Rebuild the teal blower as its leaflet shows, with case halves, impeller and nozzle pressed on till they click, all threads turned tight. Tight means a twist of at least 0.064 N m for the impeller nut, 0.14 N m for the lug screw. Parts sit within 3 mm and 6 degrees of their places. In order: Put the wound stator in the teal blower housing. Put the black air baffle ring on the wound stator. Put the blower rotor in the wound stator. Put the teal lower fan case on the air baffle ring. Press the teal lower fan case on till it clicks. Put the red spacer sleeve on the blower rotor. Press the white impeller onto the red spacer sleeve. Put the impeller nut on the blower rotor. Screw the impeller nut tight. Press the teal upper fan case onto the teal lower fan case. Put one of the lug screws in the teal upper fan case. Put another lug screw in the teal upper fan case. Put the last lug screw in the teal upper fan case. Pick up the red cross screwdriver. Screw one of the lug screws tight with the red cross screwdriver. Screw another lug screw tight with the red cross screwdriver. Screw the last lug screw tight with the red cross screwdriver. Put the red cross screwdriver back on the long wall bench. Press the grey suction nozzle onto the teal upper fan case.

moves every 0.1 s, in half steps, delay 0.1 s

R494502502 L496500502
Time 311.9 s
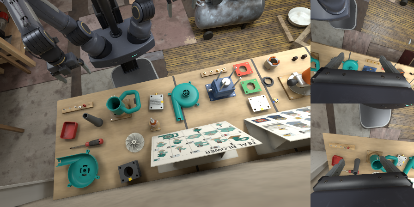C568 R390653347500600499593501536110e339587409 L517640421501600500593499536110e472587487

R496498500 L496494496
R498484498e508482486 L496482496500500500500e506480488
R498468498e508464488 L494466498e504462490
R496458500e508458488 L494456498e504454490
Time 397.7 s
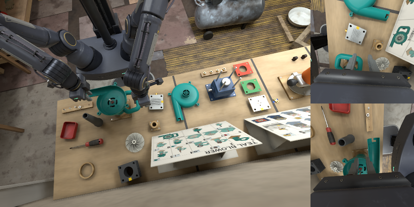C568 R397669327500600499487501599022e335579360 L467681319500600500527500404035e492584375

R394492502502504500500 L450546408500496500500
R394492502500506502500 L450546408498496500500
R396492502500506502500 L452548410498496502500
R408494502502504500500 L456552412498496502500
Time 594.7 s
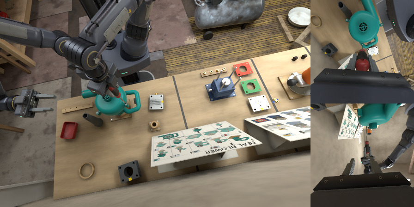C568 R379638309600507500500501600045e313588365 L443636318500600500528500596032e482577380

L500500492500382500500
L500502494500384498500
L500502494500388498500
L500500494500416500500
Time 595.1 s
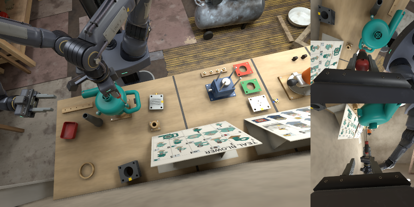C568 R379638309600507500500501600045e313588365 L444637317500600500444500583032e479576380

L500502496500450500500
L500510496500476500500
L498518496
L498514496
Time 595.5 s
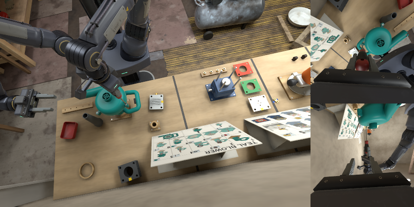C568 R379638309600507500500501600045e313588365 L444638317500600500419500559032e477576381

hold
L498504496
hold
L498504496500508500500
L496504496500546500500
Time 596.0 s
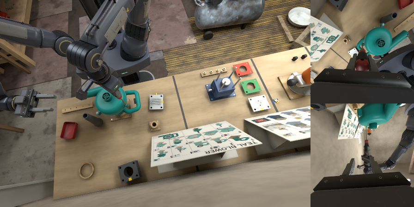C568 R379638309600507500500501600045e313588365 L444639317500600500420500560032e478576381

L496504498500590500500
L496504498500608500500e528498526
L496504498500614500500
L496504498502614500500
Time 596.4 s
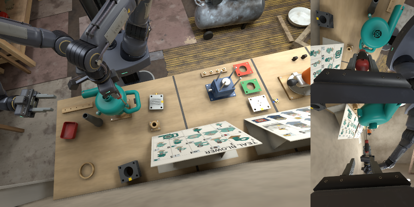C568 R379638309600507500500501600045e313588365 L444639317500600500472500596032e480576381

L496504500500614500500
L498504500500614500500
L498504500500614500500
L500504498502612498500e528498526
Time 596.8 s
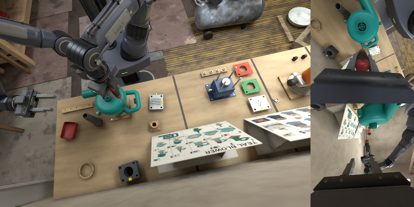C568 R379638309600507500500501600045e313588365 L443639318500600500553501585032e482578380

L500504498502614498500
L502504498502612500500
L502504500500610500500
L502504498500614498500
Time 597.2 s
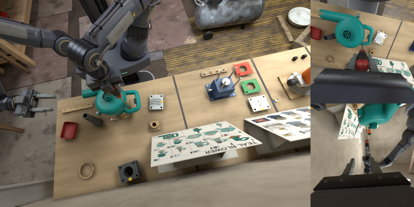C568 R379638309600507500500501600045e313588365 L444639318499600500599501516032e486580378

L502504496500612498500e526502524
L502504496502612498500
L502504494502612500500
L502504494500614500500
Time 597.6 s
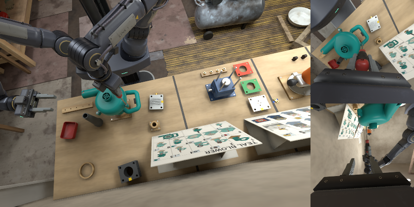C568 R379638309600507500500501600045e313588365 L444639319500600500578500438032e490582376

L502504494500614500500
L500504494500614498500e528504518
L500504492500612498500
L500504492500610500500
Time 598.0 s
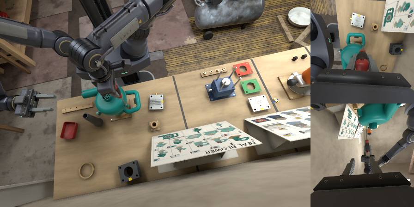C568 R379638309600507500500501600045e313588365 L445639318500600500505500400032e493586373

L500504492500612500500
L498504492500610500500e530512510
L498504492500612500500
L498504492502614500500
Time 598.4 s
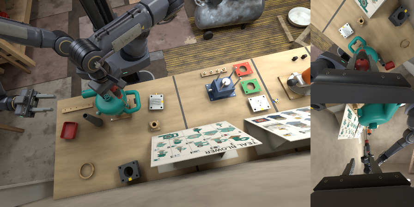C568 R379638309600507500500501600045e313588365 L445639318500600500429500430032e497590369

L498504492500612500500
L496504494500614500500e528518502
L496504494500610500500
L496504494502610500500
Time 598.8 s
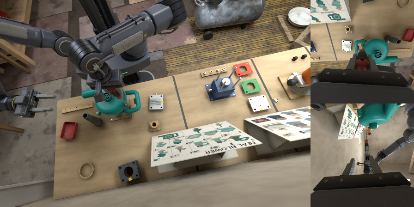C568 R379638309600507500500501600045e313588365 L445639317500600500400500506032e500597363

L496504494502604500500
L496504496500564500500
L498504496500524500500e520500518
hold
